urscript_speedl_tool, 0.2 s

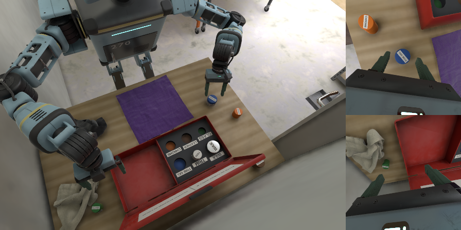R -195 692 101, 13 96 -24, 90 -1 45, 110. L 243 790 522, 1 91 -42, -100 0 -2, 69. Base. Camera 1690, 4 89 45, 100 -5 0

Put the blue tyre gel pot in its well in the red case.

speedl(in_tool([0.000, 0.000, 0.000, 0.00, 0.00, 0.00]), a=5) # right
rq_move(0) # right
speedl(in_tool([-0.007, 0.001, 0.035, 0.00, 0.00, 0.00]), a=5) # left
rq_move(94) # left
set_base([0.000, 0.000, 0.00])
